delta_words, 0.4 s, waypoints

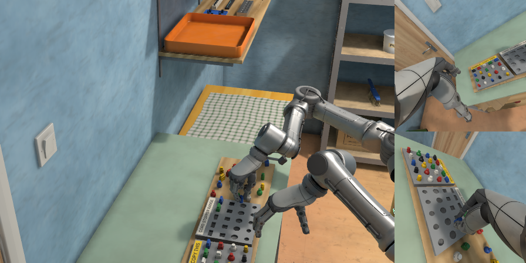R 159 1081 1418, 0 100 -1, -90 0 -43, 0, tips 17 39 134, 18 64 135, 7 48 72, -11 45 63. L 224 886 1034, 0 100 0, 100 0 -2, 104, tips 9 10 133, 25 -112 135, 6 -113 135, -11 -113 131. Base. Camera 1164, 0 50 86, 100 -1 0

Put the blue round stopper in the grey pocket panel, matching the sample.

R right 27 down 9 near 66 tipaway 0 close 1t501510497i501491497m500500496r500501498 L right 0 tipaway 0 B500500500
